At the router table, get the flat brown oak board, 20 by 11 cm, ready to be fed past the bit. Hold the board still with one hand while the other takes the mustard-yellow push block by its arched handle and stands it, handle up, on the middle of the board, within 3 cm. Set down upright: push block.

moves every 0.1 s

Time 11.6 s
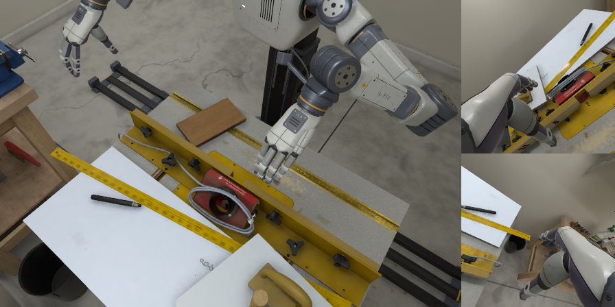C556 R411647419500600500429500429096t515488623i521606624m504606625r487607622l472604602e408623514 L526653350500600500571500571096t515512623i521394624m504394625r487393622l472396602e614646378

hold
hold
hold
hold
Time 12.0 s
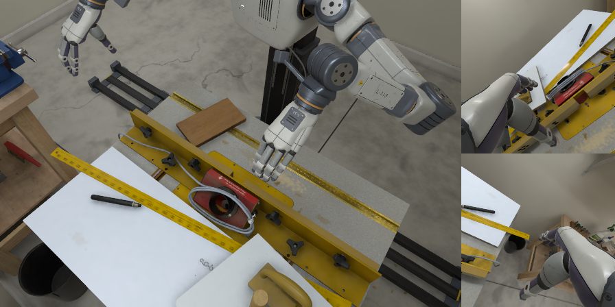C556 R411647419500600500429500429096t515488623i521606624m504606625r487607622l472604602e408623514 L525653350500600500571500571096t515512623i521394624m504394625r487393622l472396602e614646378

hold
hold
Rt502501500i500502499
Rt527518502i501506497m500506499r500502499
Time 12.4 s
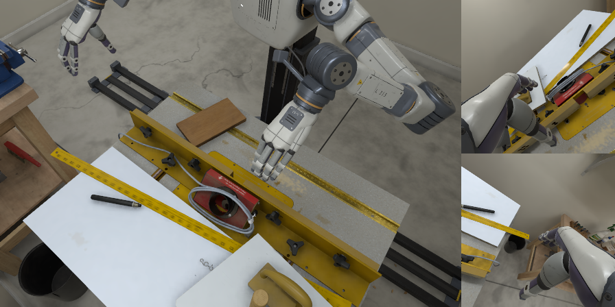C556 R410647420500600500429500429096t515488623i521606624m504606625r487607622l472604602e408623514 L525653351500600500571500571096t515512623i521394624m504394625r487393622l472396602e614646378

Rt554548492i503523487m500519496r499511496l498503498
Rt558576473i505533478m500534487r497525488l495507495
Rt527590455i505534474m500534484r496529483l491514488
Rt491575457i503523480m500527482l490515486
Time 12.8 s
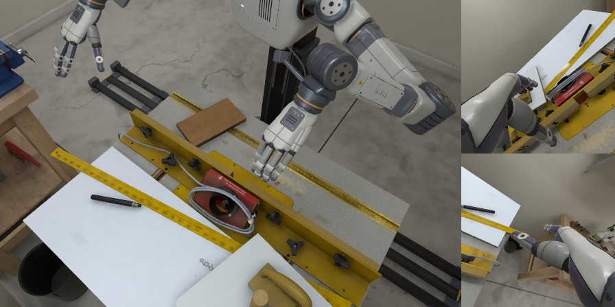C556 R411647419500600500429500429052t579573593i526636605m504643612r484633608l466612597e408623514 L525653351500600500571500571096t515512623i521394624m504394625r487393622l472396602e614646378

Ri502510490r498510492l493513488
Rt482519489i501504495m501507493r499508492l496506493
Rt491505499i500502498r499507493l498504496
R502502501500499500500t496502500i500502497l499500499 L500500498t500491501i500509501m500509500r500510500l500507504
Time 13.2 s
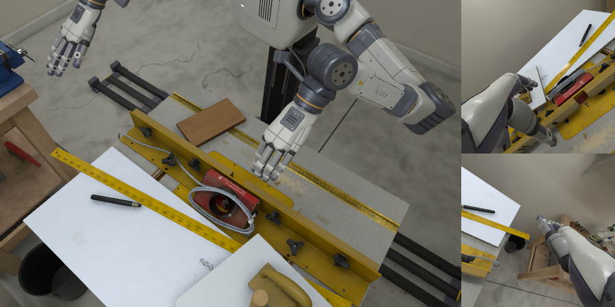C556 R411647419500600500429500429029t557603575i527643598m505653603r483644598l461619590e408623514 L525653350500600500571500571096t515512623i521395624m504394625r487393622l472396602e614646378

R508508504500497500500i500502498m500501499l499503497 L501500494t500489501i500512501m500512500r500512500l500509505
R516515507499494500500i500502498l500501499 L503500489t500488501i500514501m500512500r500512500l500509504
R524524511498489500500 L505500482499500501500t500488500i500511500m500512500r500512500l501510504
R529529514498485501500t501500500i500501498 L506499476498501502500t500488500i500511500m500512500r500512500l501508503
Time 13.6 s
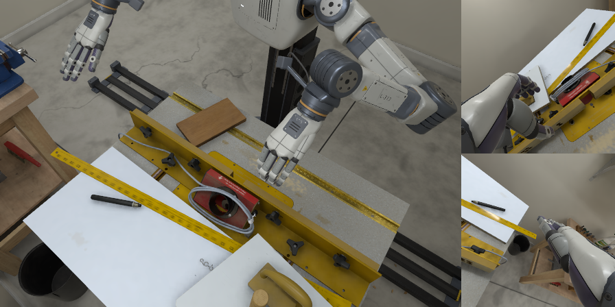C556 R418654422500600498437498422030t556604575i527644597m505654602r482645597l461620589e407626518 L526653345499600499571501570071t515497624i521411626m504410625r488410622l472408608e614646378

R531531515498482501500l500500499 L507499470498501502500t500497500i500501500m500501500r500506500l500505502
R530529514497481500500 L508500466498501502500t500486500i500506500m500503500r500505500l500506501
R528527513497481500500t498501500i500501498 L509500464497501503500t500498500i500501500l500504500
R526525512497481500500t499500500i500501498l499503497 L509500464497501503500t501484499i500509500m500507500
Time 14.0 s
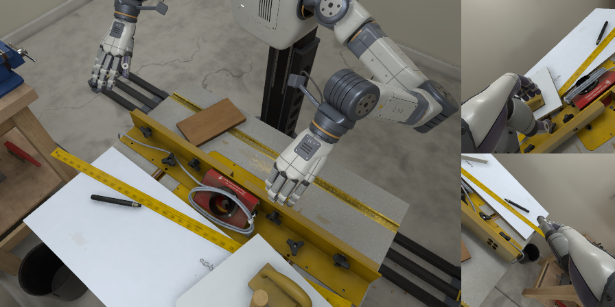C556 R430665428499600494460494409029t556604575i526642599m505654602r482645597l461618591e406633527 L530652331496600496572506569057t515487625i521417626m504414625r488416622l473415610e615645379

R525525512497481500500l499504495 L509500464497501503500t500501500i500501500m500501500
R524524511497481500500l499504495 L508501465497502503500t500502500m500503500
R524525511498481500500 L508501464496502504500t499507500m500501500
R525525511498481500500 L508502464496501504500
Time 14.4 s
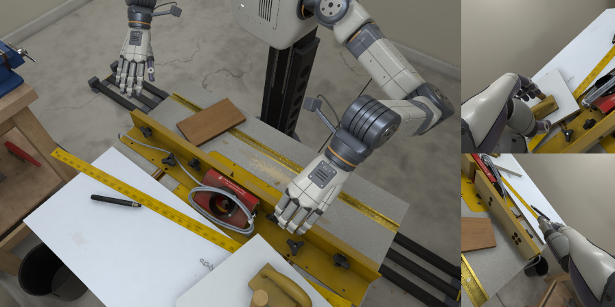C556 R439674432500600491483491402029t556604574i526641600m505654602r482645597l461620589e407639535 L532653318491599493573511567055t515487624i521418626m504417625r488417622l473415609e614647378

R525526512497481500500 L508504464496501503500
R525527512497481500500 L508506465497501503500
R525530512497481500500 L507508465497501503500
R527535512497481500500 L506511465497501502500
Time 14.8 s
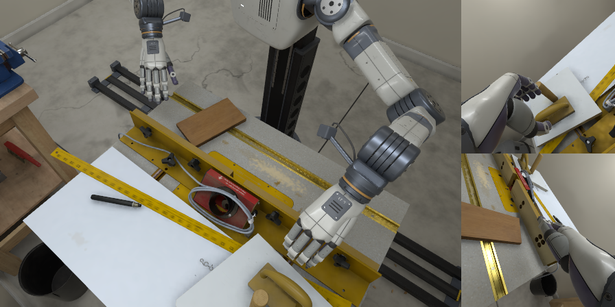C556 R450687437503599487513487402029t556604574i526641600m505654602r482645597l461620589e408644541 L536655302486598489574518565056t515489624i521418626m504417625r488417622l473415609e609650377

R527540512497482501500 L505516467497501502500
R525543512498485501500 L503519471
R520542510499491500500 L501520478
R513537506 L500519485499500500500
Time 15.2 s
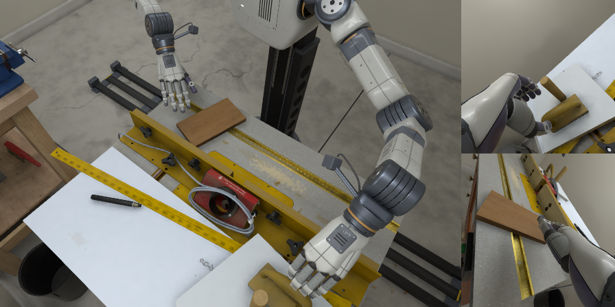C556 R460703441504599485530485406029t556604574i526641600m505654602r482645597l461620589e410652543 L537663291485598487574520564056t515489624i521418626m504417625r488417622l473415609e603653375

R507529503 L499516492
R503519502 L499511497
R501509501
L500502500
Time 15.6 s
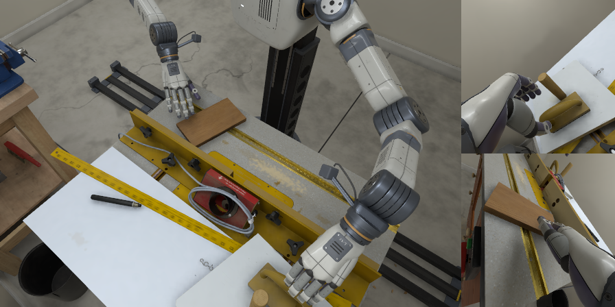C556 R461710442505599485530485406029t556604574i526641600m505654602r482645597l461620588e412657544 L536667290485598487574520564056t515489624i521418626m504417625r488417622l473415609e602655375

hold
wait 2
R500500500
R500504499
R500513495
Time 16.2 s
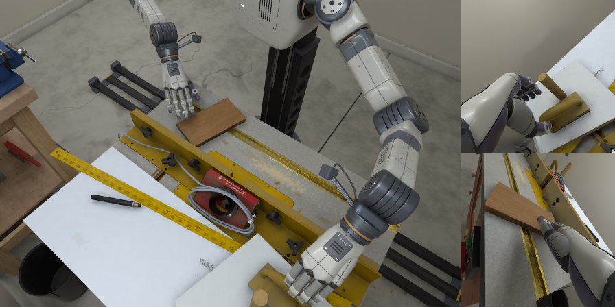C556 R461711442505599485530485406029t556604574i526641600m505654602r482645597l461621588e412657544 L536667290485598487574520564056t515489624i521418626m504417625r488417622l473415609e602655375

R499519494500501500500
R500519495
R500514499
R500509501
